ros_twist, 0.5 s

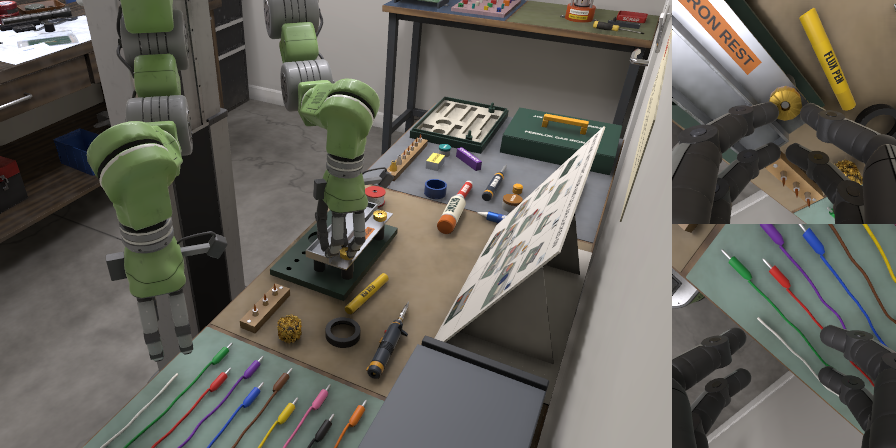R 318 -479 994, 0 0 -100, 75 -66 0, 56, tips 18 -36 147, 18 36 147, -18 36 147, -18 -36 146. L 391 -145 949, -5 -6 -100, 77 -64 0, 16, tips 18 20 147, 18 -12 147, -18 -10 147, -18 10 147. Base. Camera 792 -871 1551, -40 73 -56, 87 49 1

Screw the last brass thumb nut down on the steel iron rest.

right_twist: {linear: {x: -0.001, y: 0.002, z: 0.001}, angular: {x: 0.00, y: 0.00, z: 0.00}}
right_gripper: {position: 0.055}
right_thumb: {thumb_x: 0.000, thumb_y: 0.000, thumb_z: 0.000}
right_index: {index_x: 0.000, index_y: 0.000, index_z: 0.000}
right_middle: {middle_x: 0.000, middle_y: 0.000, middle_z: 0.000}
right_ring: {ring_x: 0.000, ring_y: 0.000, ring_z: 0.000}
left_twist: {linear: {x: -0.009, y: 0.036, z: 0.001}, angular: {x: 0.01, y: -0.01, z: -2.21}}
left_gripper: {position: 0.000}
left_thumb: {thumb_x: 0.000, thumb_y: -0.014, thumb_z: 0.000}
left_index: {index_x: 0.000, index_y: 0.014, index_z: -0.007}
left_middle: {middle_x: 0.000, middle_y: 0.000, middle_z: 0.000}
left_ring: {ring_x: 0.000, ring_y: 0.000, ring_z: 0.000}
cmd_vel: {linear: {x: 0.000, y: 0.000}, angular: {z: 0.000}}
